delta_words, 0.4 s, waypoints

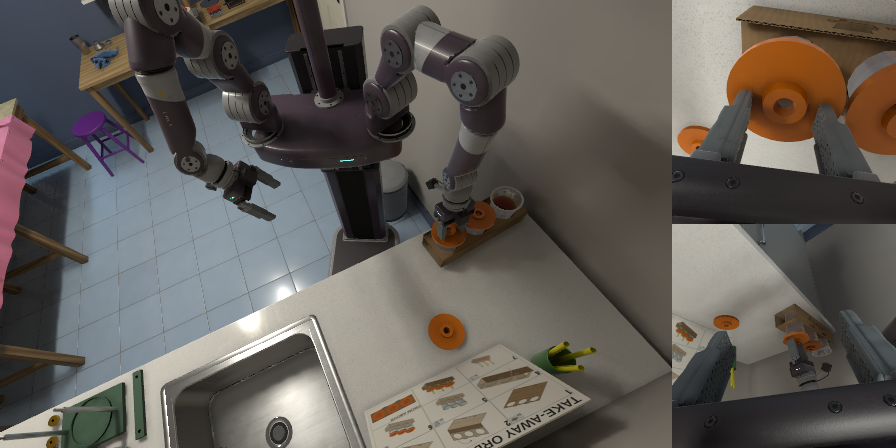R -294 651 473, 53 85 -1, 4 -1 100, 94. L 188 864 448, 1 99 -15, 92 5 40, 56. Base. Camera 998, -16 85 50, 98 18 0

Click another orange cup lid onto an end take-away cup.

R right 0 L left 4 up 36 near 24 tipaway 2 cw 4 tipright 2 open 5 B500500500
